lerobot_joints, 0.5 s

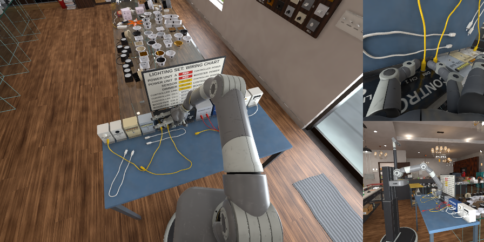R joints -5 72 13 74 20 51 -144, 628 303 54, -17 55 -82, -36 74 57, 16, tips 0 -20 176, 30 123 159, 0 19 177, -30 126 156. Torso joints 930. Base. Head 5 54. Camera 13 163 970, 58 5 -81, 9 -100 0
{"j1.pos": -5.3, "j2.pos": 72.2, "j3.pos": 13.2, "j4.pos": 74.4, "j5.pos": 19.6, "j6.pos": 51.0, "j7.pos": -144.0, "grip.pos": 10, "thumb_x.pos": 0.0, "thumb_y.pos": -19.9, "thumb_z.pos": 175.6, "index_x.pos": 30.3, "index_y.pos": 123.0, "index_z.pos": 158.6, "middle_x.pos": 0.0, "middle_y.pos": 19.3, "middle_z.pos": 177.3, "ring_x.pos": -30.3, "ring_y.pos": 126.0, "ring_z.pos": 155.5, "t1.pos": 930.0, "forward.pos": 0.0, "left.pos": 0.0, "turn_left.pos": 0.0, "pan.pos": 5.1, "tilt.pos": 54.0}

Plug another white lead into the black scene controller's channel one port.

{"j1.pos": -7.7, "j2.pos": 63.3, "j3.pos": 12.1, "j4.pos": 86.8, "j5.pos": 18.4, "j6.pos": 44.9, "j7.pos": -142.4, "grip.pos": 14, "thumb_x.pos": 0.0, "thumb_y.pos": -24.2, "thumb_z.pos": 175.6, "index_x.pos": 30.3, "index_y.pos": 125.2, "index_z.pos": 156.2, "middle_x.pos": 0.0, "middle_y.pos": 21.3, "middle_z.pos": 178.3, "ring_x.pos": -30.3, "ring_y.pos": 125.0, "ring_z.pos": 156.5, "t1.pos": 930.0, "forward.pos": -0.1, "left.pos": 0.0, "turn_left.pos": 0.0, "pan.pos": 5.1, "tilt.pos": 54.0}
